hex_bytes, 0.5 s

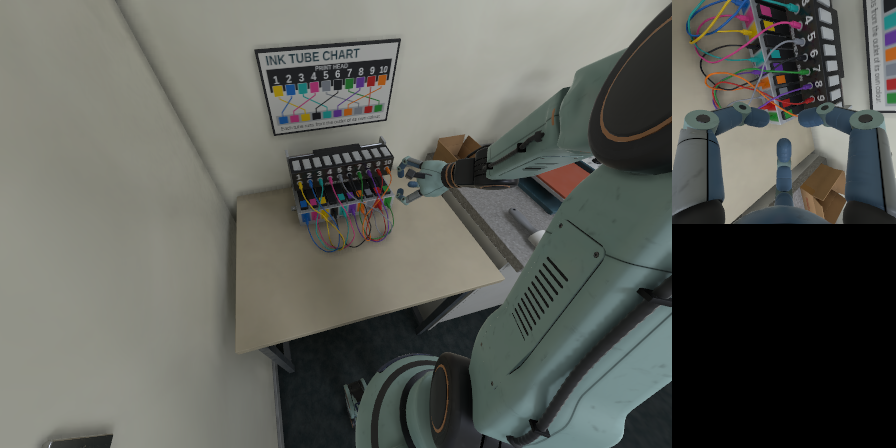R 193 454 510, -48 66 57, 46 -36 81, 36, tips 0 -26 132, 22 13 133, -22 13 133. Base. Head -14 52. Camera 1556, 0 78 62, 100 0 0

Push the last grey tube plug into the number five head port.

708A5C8018B8780790A3A8007C981C82C82581C7D381981C800800800800800
